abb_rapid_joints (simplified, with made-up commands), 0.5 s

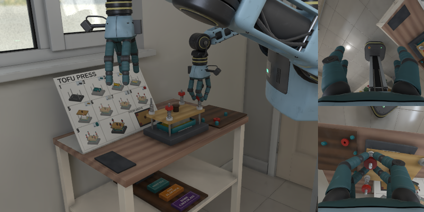R joints 46 111 -59 134 -87 73 151, 300 -397 146, 0 0 -100, 55 83 0, 7, tips 19 -11 131, 19 11 131, -19 12 131, -19 -12 130. L joints 118 24 -99 80 -65 98 -34, 495 87 347, 0 0 -100, 0 -100 0, 112, tips 19 66 131, 19 -66 131, -19 -66 131, -19 66 131. Torso joints 687. Base. Camera 335 778 489, 11 -95 -31, -99 -10 -3
T_ROB_R: MoveAbsJ [46.4,110.8,-59.0,134.1,-87.1,72.7,150.5], v10, fine, tool0;
T_ROB_R: g_MoveTo 6.6;
T_ROB_R: Set_thumb [18.7,-11.4,130.9];
T_ROB_R: Set_index [18.6,11.3,130.7];
T_ROB_R: Set_middle [-18.6,11.8,130.8];
T_ROB_R: Set_ring [-18.6,-11.6,130.3];
T_ROB_L: MoveAbsJ [118.5,23.7,-98.9,79.7,-64.9,97.5,-34.4], v10, fine, tool0;
T_ROB_L: g_MoveTo 111.7;
T_ROB_L: Set_thumb [18.6,66.1,131.0];
T_ROB_L: Set_index [18.6,-66.1,131.0];
T_ROB_L: Set_middle [-18.6,-66.1,131.0];
T_ROB_L: Set_ring [-18.6,66.1,131.0];
Set_torso [687.2];
Set_base [0.0,0.0,0.0];

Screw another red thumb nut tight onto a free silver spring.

T_ROB_R: MoveAbsJ [46.5,111.0,-59.1,134.1,-86.9,72.3,148.0], v10, fine, tool0;
T_ROB_R: g_MoveTo 21.4;
T_ROB_R: Set_thumb [18.4,-18.6,131.1];
T_ROB_R: Set_index [18.6,19.7,130.7];
T_ROB_R: Set_middle [-18.6,19.4,131.0];
T_ROB_R: Set_ring [-18.6,-19.4,131.1];
T_ROB_L: MoveAbsJ [118.5,23.6,-98.9,79.6,-64.9,97.5,-34.4], v10, fine, tool0;
